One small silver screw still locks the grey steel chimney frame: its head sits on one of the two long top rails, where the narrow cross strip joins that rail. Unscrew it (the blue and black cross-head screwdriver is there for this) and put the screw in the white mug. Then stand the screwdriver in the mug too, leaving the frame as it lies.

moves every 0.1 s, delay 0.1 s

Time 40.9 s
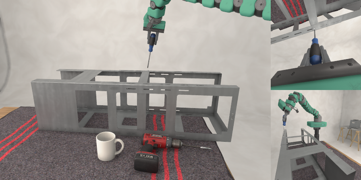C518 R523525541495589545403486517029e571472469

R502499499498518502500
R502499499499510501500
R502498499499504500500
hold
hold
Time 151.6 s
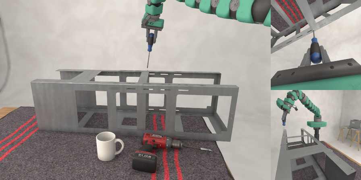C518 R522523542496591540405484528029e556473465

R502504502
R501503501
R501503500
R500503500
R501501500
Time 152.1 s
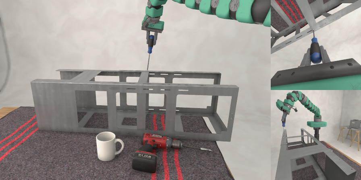C518 R522526543496591540405483528029e556474465

hold
hold
hold
R499501501501494498500
R499501500502486497500
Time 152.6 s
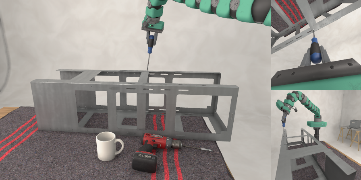C518 R522526542496591540405483527029e556473465

R499501500503477496500
R498501500503470495500
R498501500503467495500
R498501499503467495500
R498501499503467494500
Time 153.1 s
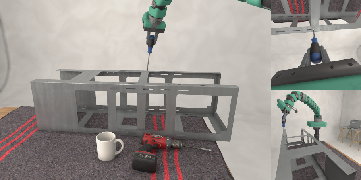C518 R521526542483590541402490481029e563462465

R498501499503467494500
R498501499503467495500
R498501499503467495500
R498501499503467495500
R498501498503467495500
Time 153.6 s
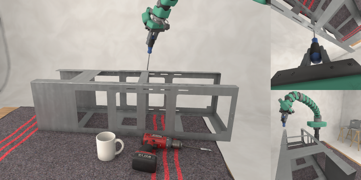C518 R520526542470590533430503429029e571460469

R498501498503467495500
R499501498503468495500
R499501498503473496500
R499501498502479497500
R499501498502486498500
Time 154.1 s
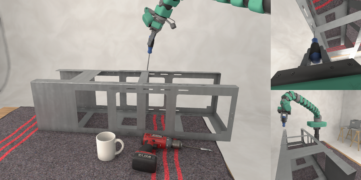C518 R519526541464591520476512404029e574465476

R499501500501492499500
R499501500500496500500
hold
hold
hold
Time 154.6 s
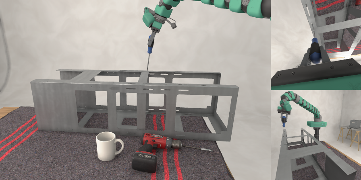C518 R519526540464592518486513402029e575469478

hold
R500501500
hold
hold
hold
hold
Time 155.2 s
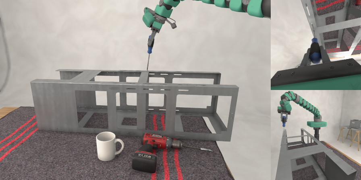C518 R519526540464591518486513402029e575468478

hold
hold
hold
hold
hold
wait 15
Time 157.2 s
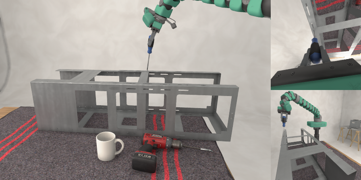C518 R519526540464591518486513402029e575468478

hold
hold
hold
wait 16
R501495499500499500505
R501488498
